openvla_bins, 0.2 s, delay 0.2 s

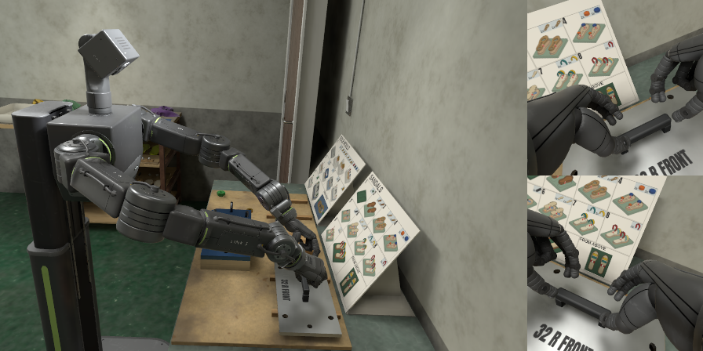R 114 266 1007, -6 69 73, 100 5 4, 25, tips 13 20 104, 19 58 105, 5 58 105, -8 34 56, -17 33 50. L 113 236 1081, -5 100 -6, -100 -5 -3, 25, tips 13 -21 105, 20 -59 106, 5 -58 106, -8 -34 55, -18 -33 50. Base. Camera 714, 6 -93 -36

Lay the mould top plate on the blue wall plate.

128 138 133 127 128 128 79 128 128 128 128 128 128 128 128 128 128 128 128 128 128 128 128 138 134 128 128 128 78 128 128 128 128 128 128 128 128 128 128 128 128 128 128 128 128 128 128
